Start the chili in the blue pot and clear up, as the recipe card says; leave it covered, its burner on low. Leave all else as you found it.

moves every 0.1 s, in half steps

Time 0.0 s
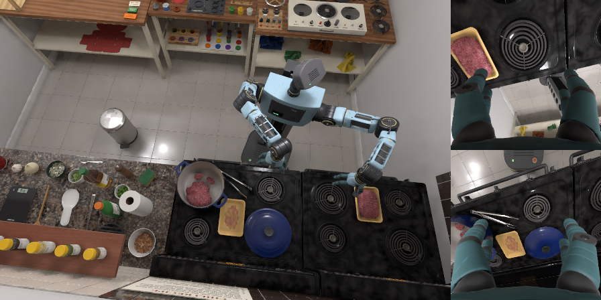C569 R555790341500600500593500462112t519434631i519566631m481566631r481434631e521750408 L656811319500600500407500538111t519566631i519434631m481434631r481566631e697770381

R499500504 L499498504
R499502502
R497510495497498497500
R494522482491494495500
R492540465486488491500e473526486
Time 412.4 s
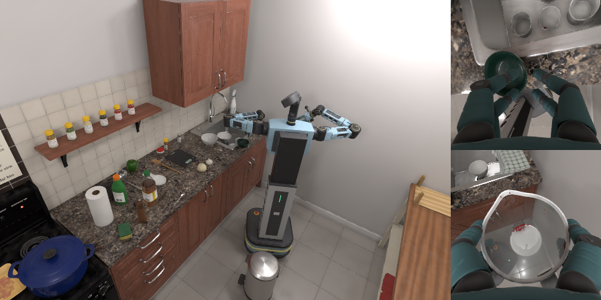C535 R685768772461575553582501558112t519433628i519567629m481560633r481438632e762745693 L571809767465594502568524569020t519518631i519482631m481481631r481519631e523757731

Ri501470505m501441496r502561497 L482576486
Ri501470505m501441496r502561497 L483572484
Ri501470505m501441496r502561497 L488556487
Ri501470505m501441496r502561497 L492538490
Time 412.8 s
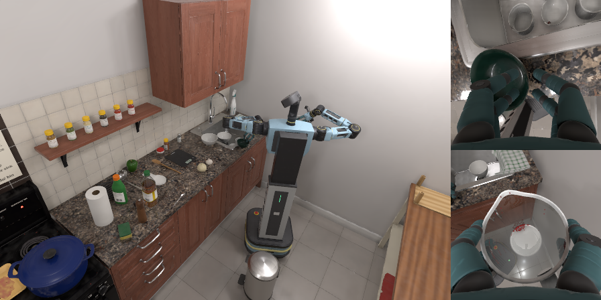C535 R685768772461575553582501558112t519433628i519567629m481560633r481438632e762745694 L569821765465594502568524569020t519518631i519482631m481481631r481519631e521759729

Ri501470505m501441496r502561497 L497522495
Ri501470505m501441496r502561497 L497510495
Ri501470505m501441496r502561497
Ri501470505m501441496r502561497
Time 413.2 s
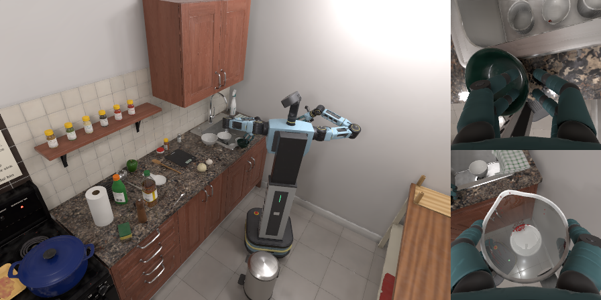C535 R685768772461575553582501558112t519433628i519567629m481560633r481438632e762745694 L568823764465594502568524569020t519518631i519482631m481481631r481519631e521760728

Ri501470505m501441496r502561497 Lt500495500i500504500m500504500r500495500
Ri501470505m501441496r502561497
Ri501470505m501441496r502561497 Lt500495500i500504500m500504500r500495500
Ri501470505m501441496r502561497 Lt500495500i500504500m500504500r500495500
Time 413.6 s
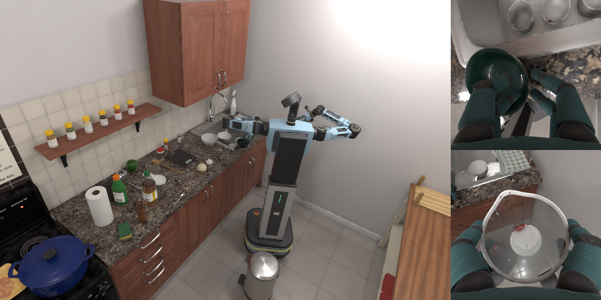C535 R685768772461575553582501558112t519433628i519567629m481560633r481438632e762745694 L568823764465594502568524569012t519513631i519485631m481485631r481514631e521760728

Ri501470505m501441496r502561497 Lt500495500i500504500m500504500r500495500
Ri501470505m501441496r502561497 Lt500495500i500504500m500504500r500495500
Ri501470505m501441496r502561497 Lt500495500i500504500m500504500r500495500
Ri501470505m501441496r502561497 Lt500495500i500504500m500504500r500497500
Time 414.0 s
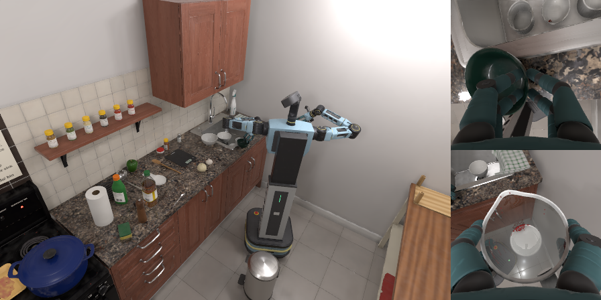C535 R685768772461575553582501558112t519433628i519567629m481560633r481438632e762745694 L568823764465594502568524569002t519507631i519489631m481489631r481509632e521760728

Ri501470505m501441496r502561497 Li500499500m500504500r500500499
Ri501470505m501441496r502561497 Lt500499499i500501499m500501500r500498499
Ri501470505m501441496r502561497 Lt500491495i500514493m500512494r500485493
Ri501470505m501441496r502561497 Lt500483490i500527485m500524485r500474485
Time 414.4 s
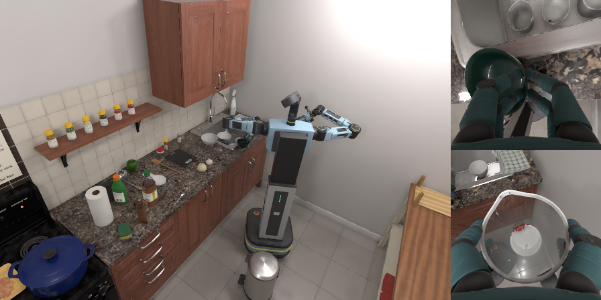C535 R685768772461575553582501558112t519433628i519567629m481560633r481438632e762745694 L568823764465594502568524569000t519505630i519490630m481491631r481507631e521760728

Ri501470505m501441496r502561497 Lt500482489i500529483m500527483r500472483
Ri501470505m501441496r502561497 Lt499483491
Ri501470505m501441496r502561497 Lm500525485r500474484
Ri501470505m501441496r502561497
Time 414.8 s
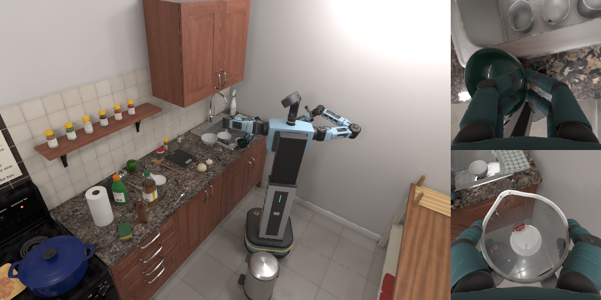C535 R685768772461575553582501558112t519433628i519567629m481560633r481438632e762745694 L568823764465594502568524569000t519504630i519491630m481492630r481506630e521760728

Ri501470505m501441496r502561497
Ri501470505m501441496r502561497
Ri501470505m501441496r502561497
Ri501470505m501441496r502561497 L500494498
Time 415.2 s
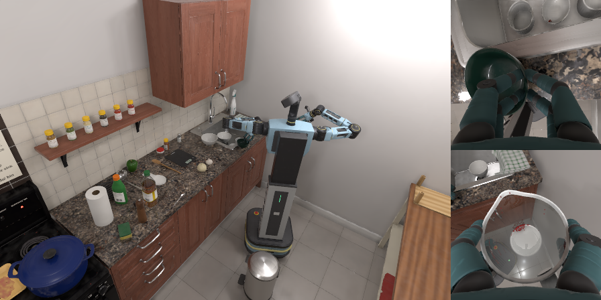C535 R685768772461575553582501558112t519433628i519567629m481560633r481438632e762745694 L568823764465594502568524569000t519504630i519491630m481492630r481506630e521760728

Ri501470505m501441496r502561497 L500486498
Ri501470505m501441496r502561497 L500470498
Ri501470505m501441496r502561497 L498446498
Ri501470505m501441496r502561497 L487434506498502502500
